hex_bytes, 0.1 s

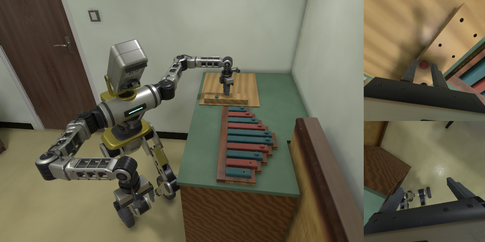R -212 753 502, 0 100 0, -80 0 -61, 110. L 239 810 1381, 0 100 0, 24 0 -97, 37. Base. Camera 1652, -4 60 80, 100 7 0

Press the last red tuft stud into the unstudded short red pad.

800800800800800800000800800800800800800AAA800800800
